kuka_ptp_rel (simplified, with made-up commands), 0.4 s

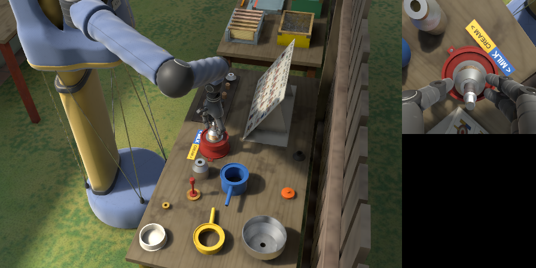R joints 89 46 -123 119 -60 -17 35, 575 -262 116, 0 0 -100, -56 83 -1, 58, tips 0 -40 177, 15 40 178, -15 40 178. Torso joints 879. Base. Camera 698 -1681 1507, -9 70 -71, 100 9 -4

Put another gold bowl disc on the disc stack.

PTP_REL {A1 1.57, A2 -4.78, A3 2.09, A4 0.30, A5 -2.37, A6 2.28, A7 4.87}
GRIP(80.3)
SET_thumb({thumb_x 0.0, thumb_y -9.9, thumb_z 0.0})
SET_index({index_x 0.0, index_y 9.0, index_z 0.0})
SET_middle({middle_x 0.0, middle_y 8.9, middle_z 0.0})
